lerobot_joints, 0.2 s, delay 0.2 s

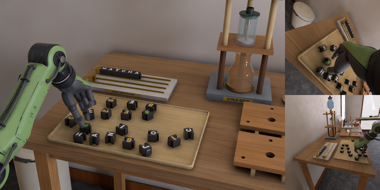R joints -2 7 129 -97 -27, 409 -218 47, -6 -39 -92, 92 35 -20, 20, tips 15 23 124, 15 71 125, 6 44 74, -10 40 66. Torso joints 682. Base. Camera -246 -778 596, 76 44 -49, 50 -87 0
{"j1.pos": -2.2, "j2.pos": 6.9, "j3.pos": 129.2, "j4.pos": -96.9, "j5.pos": -27.2, "grip.pos": 21, "thumb_x.pos": 15.0, "thumb_y.pos": 22.6, "thumb_z.pos": 124.5, "index_x.pos": 15.5, "index_y.pos": 71.2, "index_z.pos": 125.0, "middle_x.pos": 6.3, "middle_y.pos": 43.8, "middle_z.pos": 74.1, "ring_x.pos": -9.9, "ring_y.pos": 40.2, "ring_z.pos": 66.1, "t1.pos": 682.3, "forward.pos": 0.0, "left.pos": 0.0, "turn_left.pos": 0.0}

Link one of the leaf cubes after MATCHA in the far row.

{"j1.pos": -3.9, "j2.pos": 5.8, "j3.pos": 125.9, "j4.pos": -91.6, "j5.pos": -28.8, "grip.pos": 16, "thumb_x.pos": 15.1, "thumb_y.pos": 26.7, "thumb_z.pos": 124.4, "index_x.pos": 15.5, "index_y.pos": 69.2, "index_z.pos": 125.0, "middle_x.pos": 6.2, "middle_y.pos": 43.3, "middle_z.pos": 73.3, "ring_x.pos": -9.9, "ring_y.pos": 40.3, "ring_z.pos": 64.9, "t1.pos": 682.3, "forward.pos": -0.1, "left.pos": 0.0, "turn_left.pos": 0.0}
